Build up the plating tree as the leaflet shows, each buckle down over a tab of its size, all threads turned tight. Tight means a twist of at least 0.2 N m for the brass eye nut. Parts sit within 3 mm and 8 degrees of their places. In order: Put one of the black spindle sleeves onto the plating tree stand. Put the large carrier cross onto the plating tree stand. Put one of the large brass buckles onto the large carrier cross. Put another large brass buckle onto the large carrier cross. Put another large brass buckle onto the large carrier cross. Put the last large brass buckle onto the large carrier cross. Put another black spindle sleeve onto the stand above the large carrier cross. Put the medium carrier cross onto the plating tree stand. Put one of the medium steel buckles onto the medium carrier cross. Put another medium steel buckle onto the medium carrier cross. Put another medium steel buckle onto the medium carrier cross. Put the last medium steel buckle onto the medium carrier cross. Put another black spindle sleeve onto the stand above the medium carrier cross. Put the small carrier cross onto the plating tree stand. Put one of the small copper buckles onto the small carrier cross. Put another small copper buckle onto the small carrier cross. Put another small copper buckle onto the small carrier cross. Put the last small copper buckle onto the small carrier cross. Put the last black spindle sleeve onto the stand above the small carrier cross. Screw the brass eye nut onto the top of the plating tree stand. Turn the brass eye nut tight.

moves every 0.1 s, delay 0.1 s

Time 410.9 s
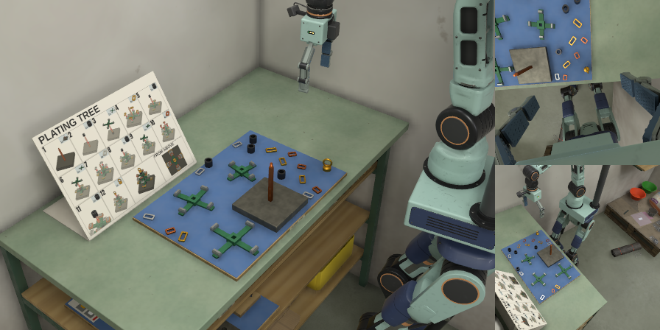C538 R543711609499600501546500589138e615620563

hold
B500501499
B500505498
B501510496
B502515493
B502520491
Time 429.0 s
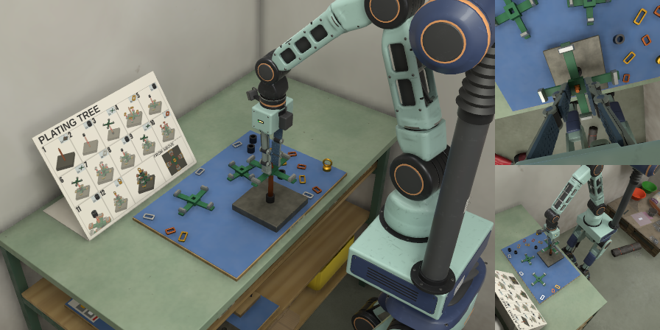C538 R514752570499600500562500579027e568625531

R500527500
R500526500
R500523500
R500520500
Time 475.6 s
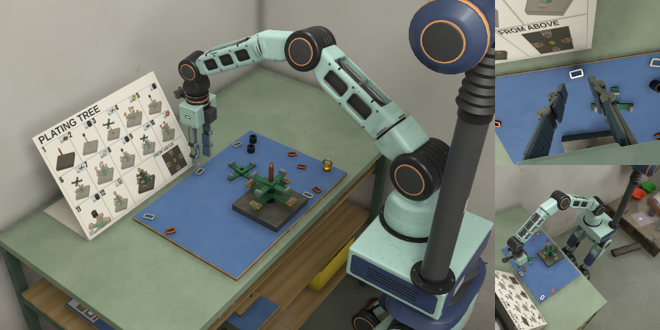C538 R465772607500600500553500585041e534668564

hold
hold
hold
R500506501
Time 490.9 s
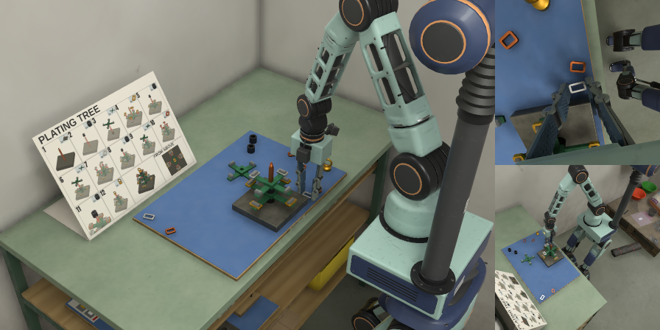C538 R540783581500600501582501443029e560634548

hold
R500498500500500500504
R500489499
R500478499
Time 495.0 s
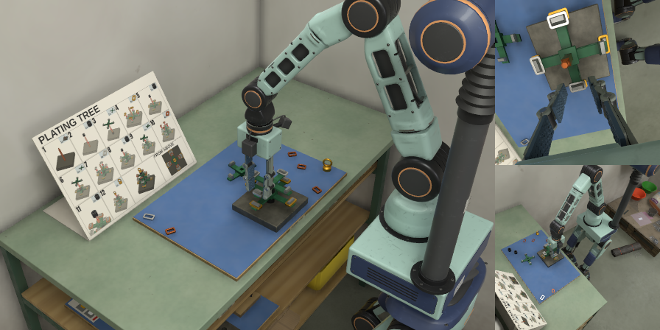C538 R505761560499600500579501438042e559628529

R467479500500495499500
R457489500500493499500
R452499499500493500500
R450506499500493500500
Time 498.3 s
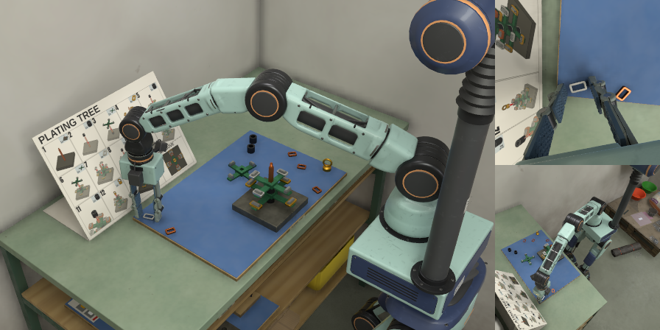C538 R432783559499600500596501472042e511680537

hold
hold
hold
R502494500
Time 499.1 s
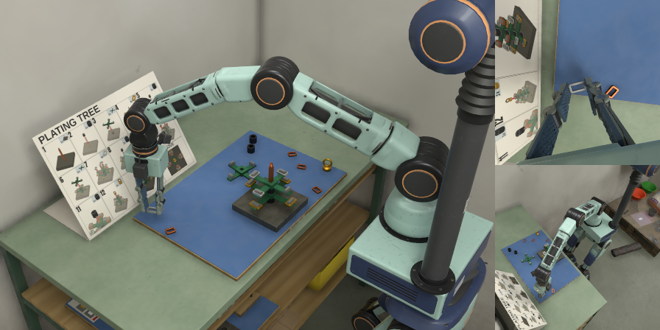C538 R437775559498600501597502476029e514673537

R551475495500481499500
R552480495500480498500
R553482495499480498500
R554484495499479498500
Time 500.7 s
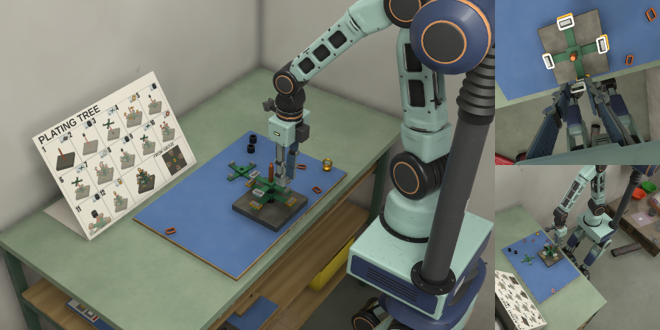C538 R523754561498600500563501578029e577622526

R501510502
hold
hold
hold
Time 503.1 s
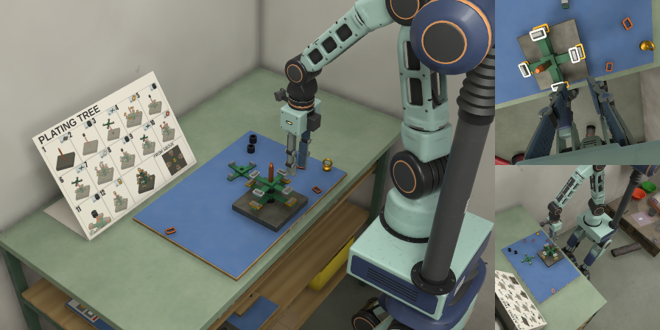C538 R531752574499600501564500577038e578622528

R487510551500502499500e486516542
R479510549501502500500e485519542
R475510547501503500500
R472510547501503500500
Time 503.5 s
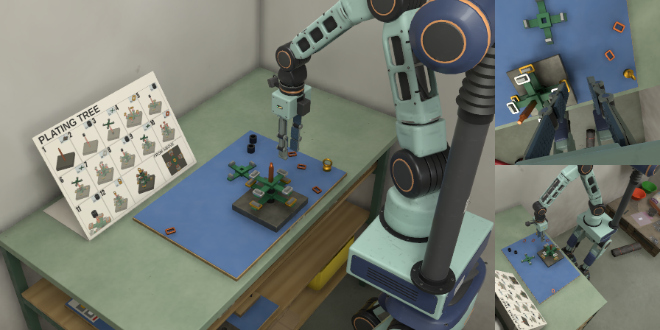C538 R525756596499600500566500575038e573628545

R470511546501502500500
R470512545501502500500
R470513544501503500500
R470516543
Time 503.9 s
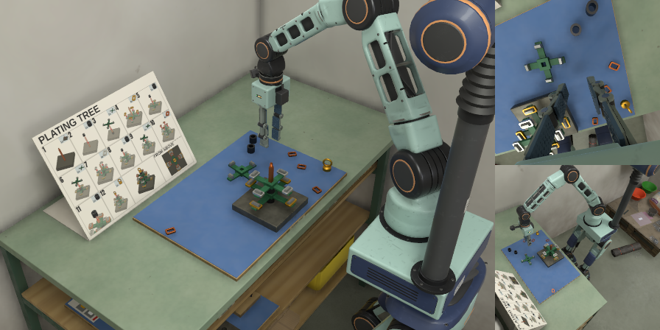C538 R515760613500600500569500573038e564641560

R471519541502502501500
R476521535
R484521523501501501500
R491516511
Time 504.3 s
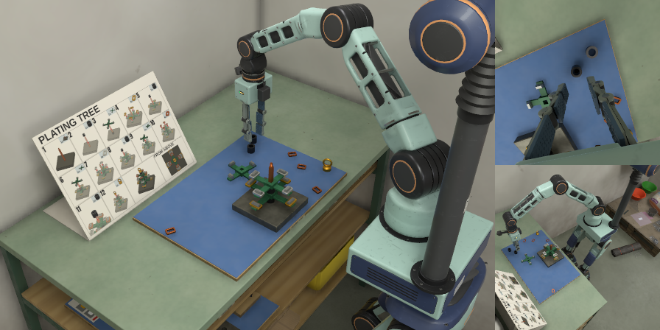C538 R503768631500600500571500570038e555657572

R496508503
hold
hold
hold
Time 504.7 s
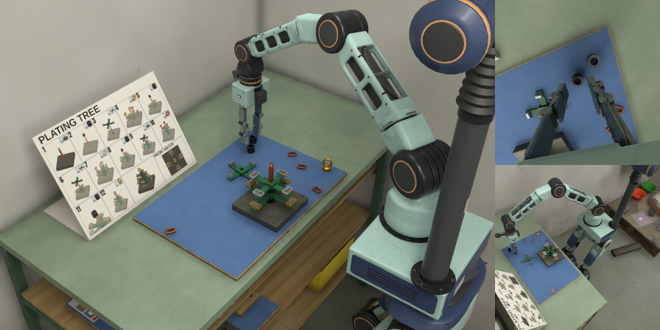C538 R501772634500600501571500570038e553662575

R500507500500500500497
R500514500
R500518501
R500516500
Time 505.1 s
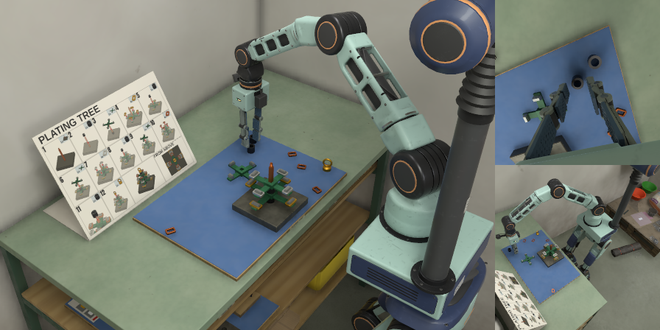C538 R501775634500600501571500570035e552663575

R500512500
R500508500
R500504500
hold
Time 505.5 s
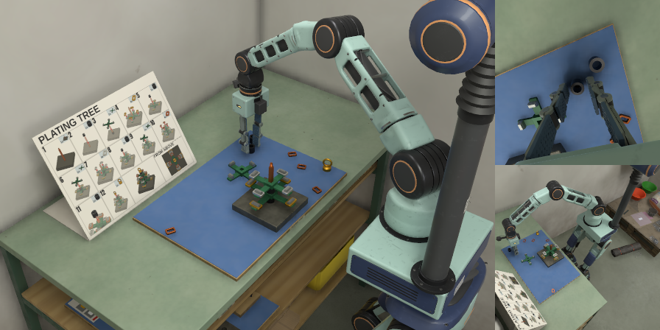C538 R501781634500600501571500570035e551666577

hold
R500500500501500500481
hold
R500500500500500500500
hold
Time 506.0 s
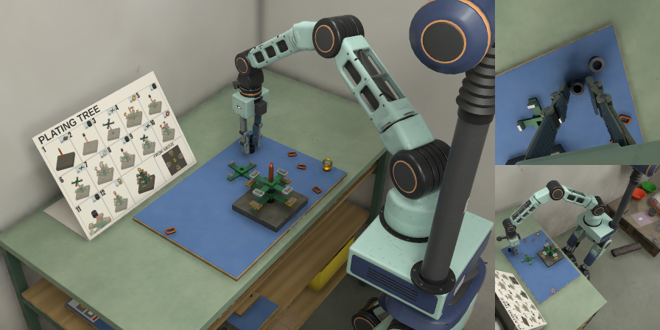C538 R501781634500600501571499570029e551666576

hold
hold
R500498500
R500488500
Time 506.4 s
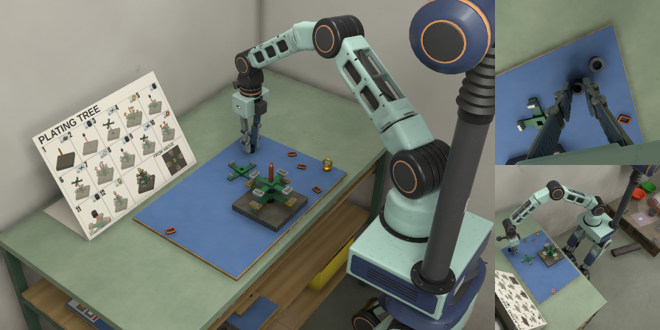C538 R501781634500600501571499570022e551666576

R500475498
R503464486
R506461473
R507462463
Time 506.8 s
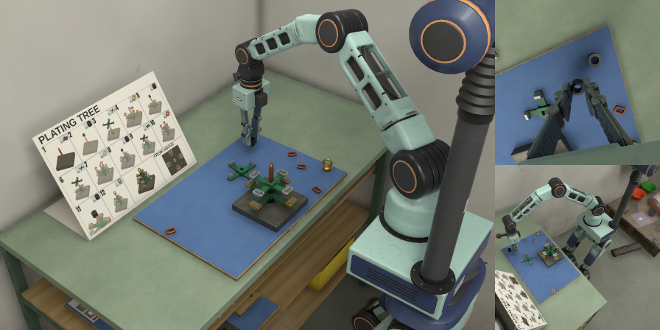C538 R501774633500600501571499570022e553659573

R508466457
R509470454
R510472453499501500500
R510474452
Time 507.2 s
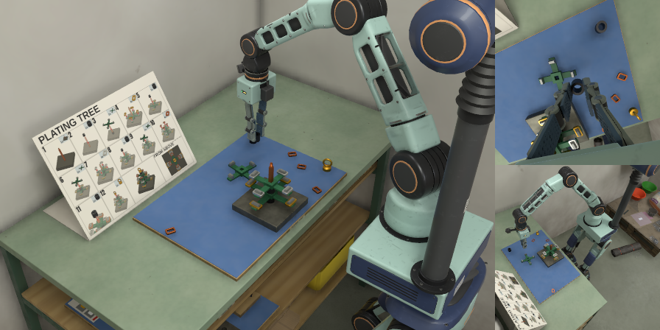C538 R505757614499600502571499570022e559642559

R510475451
R509476451
R509477451
R510480450
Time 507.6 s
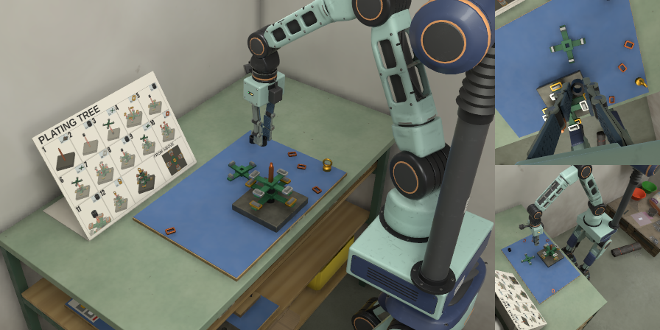C538 R509745593498600502572500569022e567629543

R510485451
R508495461499501499500
R505505474
R502507488
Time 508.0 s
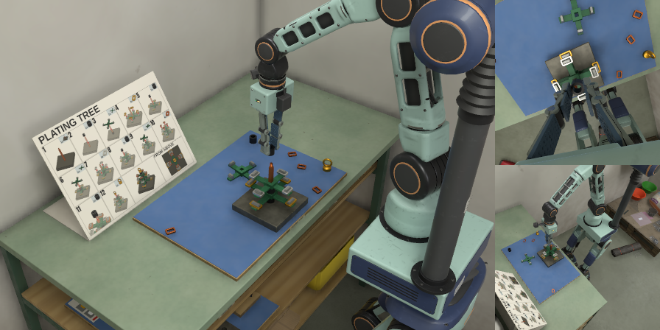C538 R513739573499600502572499569022e574623528

hold
hold
hold
R499504500
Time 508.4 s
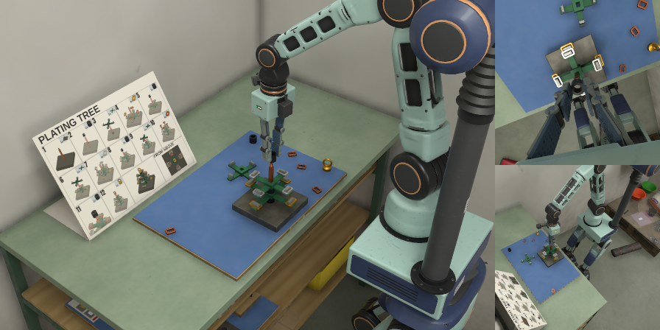C538 R514741570499600501573500569022e574622527

R499508500
R500510500
R500510500
R500510500
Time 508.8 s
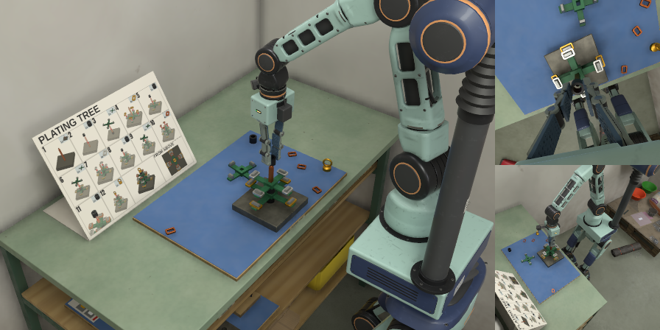C538 R513744570499600501573500569022e573623529

R500512500
R500516500
R500519500
R500521500
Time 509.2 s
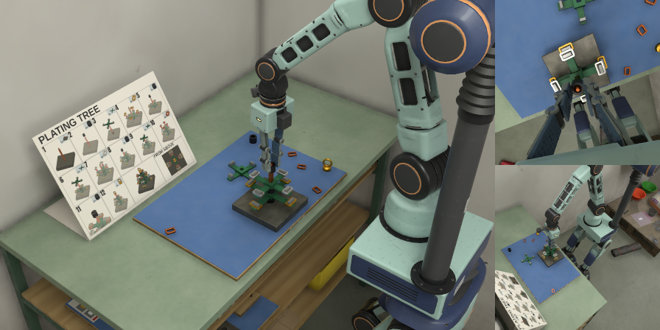C538 R513751570499600501573500569022e571624532

R500521500e493507514
R500515500e496506511
R500509501e497503505
hold
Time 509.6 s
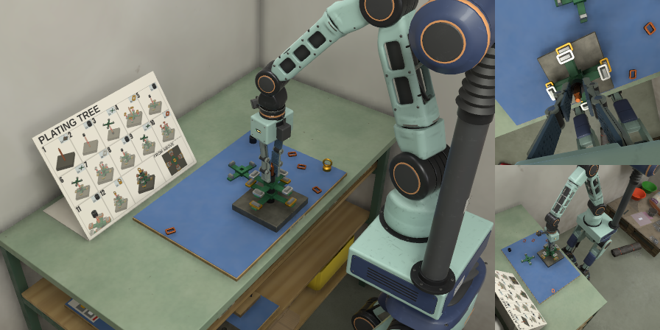C538 R513758570499600501573500569022e568627537

hold
hold
R500500500499500500518
hold
R500501500500500500500
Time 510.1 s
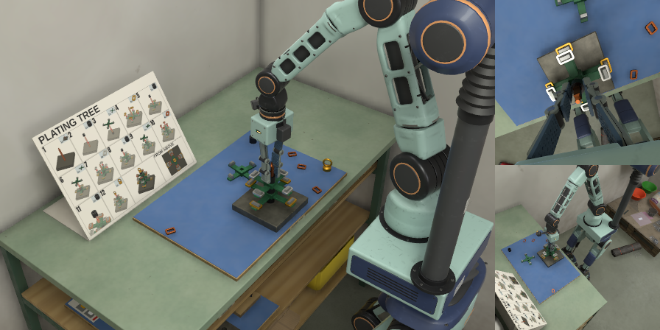C538 R513759570499600500573500569026e567627537

hold
hold
hold
R500493500
R500481500
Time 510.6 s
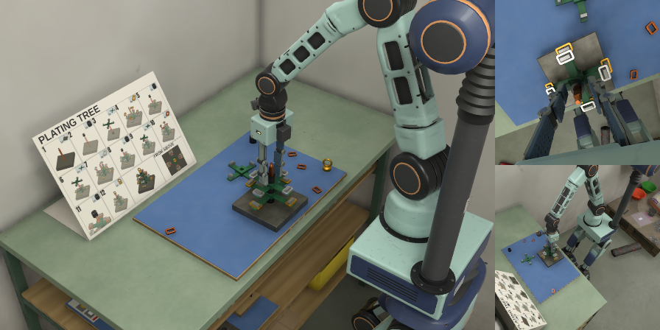C538 R513759570499600501573500569040e567627537

R499468503
R496458507
R490467518
R483491532
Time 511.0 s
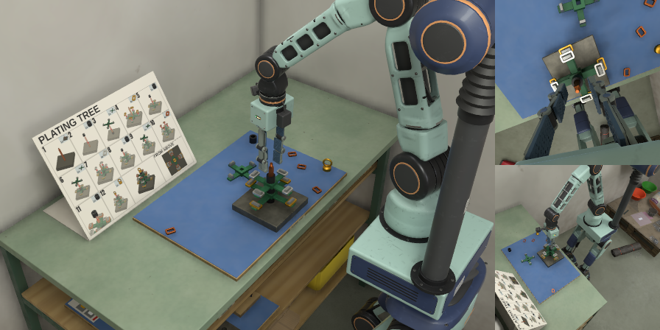C538 R513746571499600501573500569040e572624532

R478514542
R478527543
R479532539
R480534537501501500500
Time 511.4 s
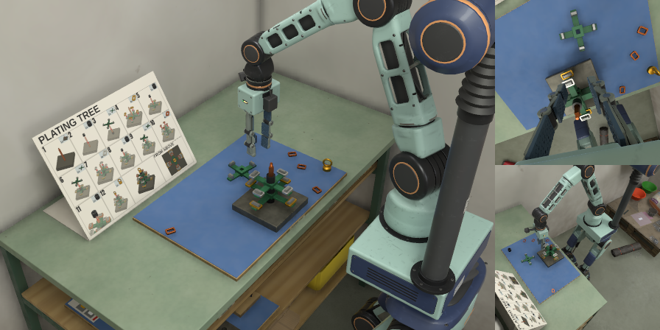C538 R505748587500600500573500569040e564631544

R481537536
R482540533
R486538526
R491531516
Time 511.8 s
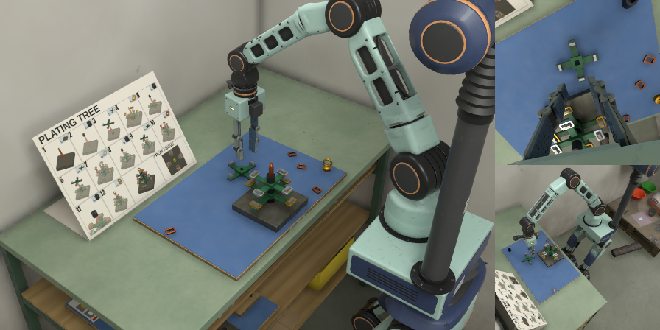C538 R497764603500600500573500568040e553644558

R495520508
R498509503
hold
hold
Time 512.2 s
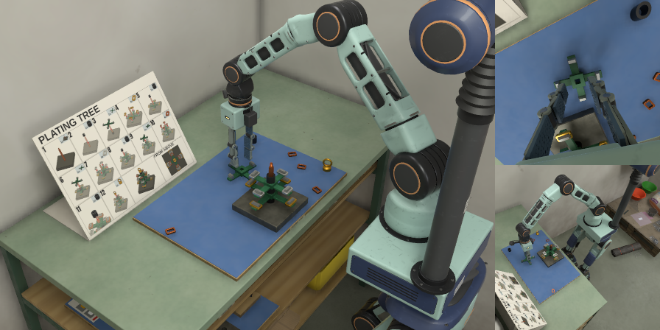C538 R494773607500600500573500568040e549651563

hold
R500507500
R500513500
R500516500
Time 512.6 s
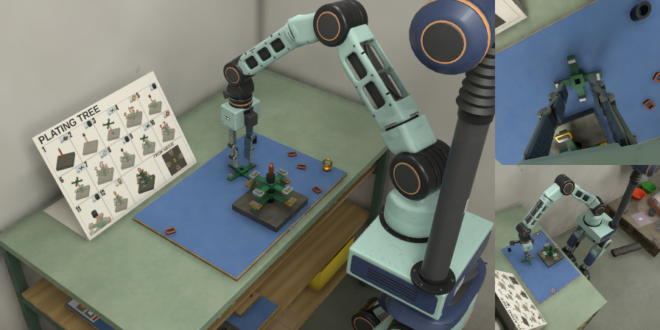C538 R494774607500600501573500568040e549651563

R501514500
R500511500
R500508500
hold
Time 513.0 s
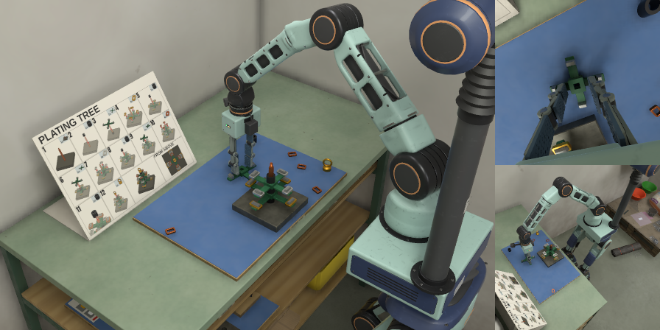C538 R494780607500600501573500568040e547654565

hold
hold
R499500500500500500480
hold
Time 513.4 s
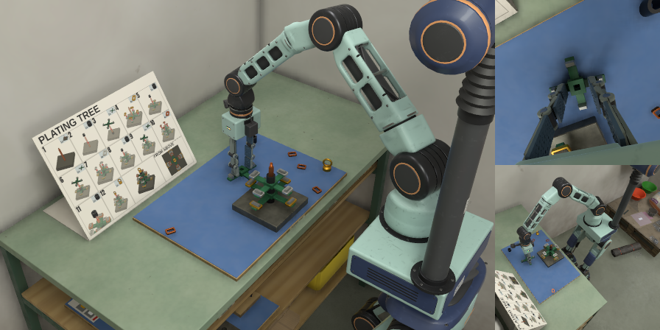C538 R494781607500600501573500568040e547655565

hold
hold
hold
hold
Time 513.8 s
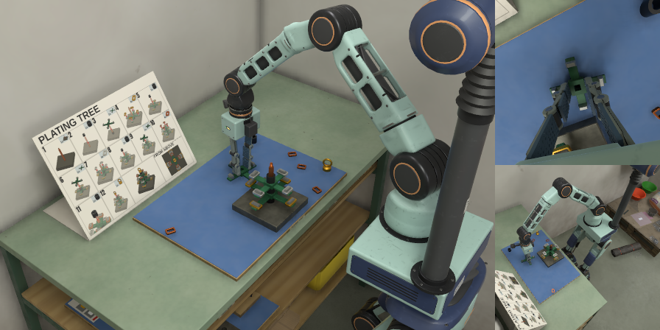C538 R494781607500600501573500568027e547655565

R501493500
R501481499500500500504
R501465498500499501500
R502452496500498500500
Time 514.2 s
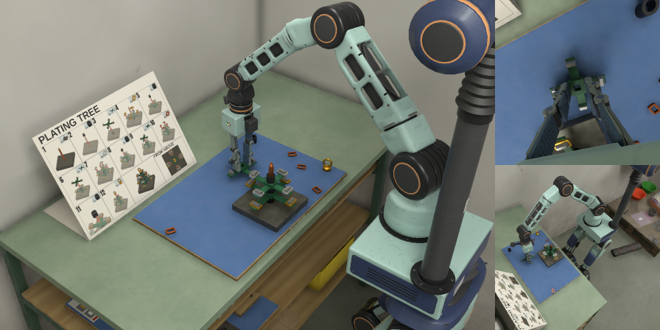C538 R494778607500600501573500568027e548653564

R505446492500497500500
R507447486500496500500
R511451478499495500500e524472477
R516456470499495499500e525472474
